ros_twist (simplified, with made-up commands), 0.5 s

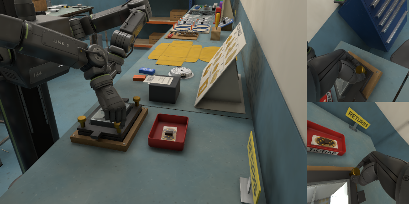R 540 -121 76, 0 1 -100, 92 -39 -1, 11, tips 13 24 104, 12 57 105, 5 38 53, -9 36 47, -18 35 43. L 381 17 76, 1 1 -100, 12 99 1, 11, tips 14 -24 104, 14 -56 105, 6 -37 53, -8 -35 48, -18 -35 43. Base. Camera 929 -600 473, -43 77 -47, 87 49 -1

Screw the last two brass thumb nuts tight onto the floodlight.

right_twist: {linear: {x: 0.000, y: 0.000, z: 0.001}, angular: {x: 0.00, y: 0.01, z: -0.91}}
right_gripper: {position: 0.000}
right_thumb: {thumb_x: 0.000, thumb_y: 0.000, thumb_z: 0.000}
right_index: {index_x: 0.000, index_y: 0.000, index_z: 0.000}
right_middle: {middle_x: 0.000, middle_y: 0.000, middle_z: 0.000}
right_ring: {ring_x: 0.000, ring_y: 0.000, ring_z: 0.000}
right_little: {little_x: 0.000, little_y: 0.000, little_z: 0.000}
left_twist: {linear: {x: 0.001, y: 0.001, z: 0.000}, angular: {x: 0.00, y: 0.00, z: -0.91}}
left_gripper: {position: 0.000}
left_thumb: {thumb_x: -0.002, thumb_y: 0.001, thumb_z: 0.000}
left_index: {index_x: 0.000, index_y: 0.000, index_z: 0.000}
left_middle: {middle_x: 0.000, middle_y: 0.000, middle_z: 0.000}
left_ring: {ring_x: -0.002, ring_y: -0.002, ring_z: -0.002}
left_little: {little_x: 0.000, little_y: 0.000, little_z: 0.000}
cmd_vel: {linear: {x: 0.000, y: 0.000}, angular: {z: 0.000}}
